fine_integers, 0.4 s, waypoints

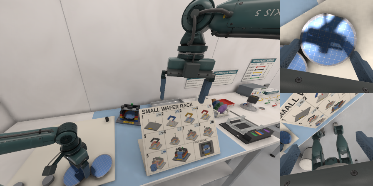R 413 -56 376, 0 0 -100, 0 -100 0, 110. L 289 339 29, -7 1 -100, 25 97 0, 98. Base. Camera 119 20 522, 88 19 -44, 21 -98 0
41284,-5581,37640,-31412,-3,-2,11000,28938,33888,2897,-3812,-30486,-83,9848,0,0,0

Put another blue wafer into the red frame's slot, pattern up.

41263,-5605,37619,-31411,-6,-8,11000,29725,33540,5911,-2262,-30691,-194,9539,-2,2,0
